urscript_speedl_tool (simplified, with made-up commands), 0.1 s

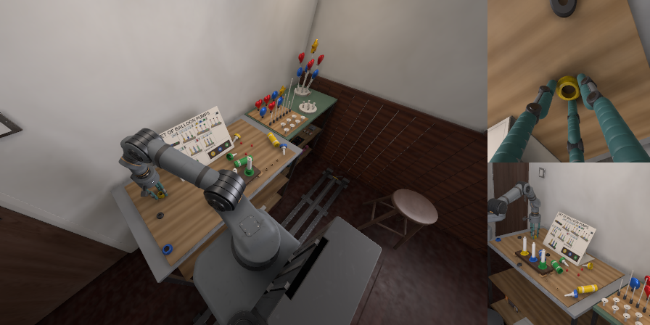R -470 823 441, 0 100 0, -58 0 -82, 43. Base. Camera 848, 0 78 63, 100 0 0

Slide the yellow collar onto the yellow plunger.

speedl(in_tool([0.000, 0.000, 0.000, 0.00, 0.00, 0.00]), a=5)
rq_move(245)
set_base([0.000, 0.000, 0.00])
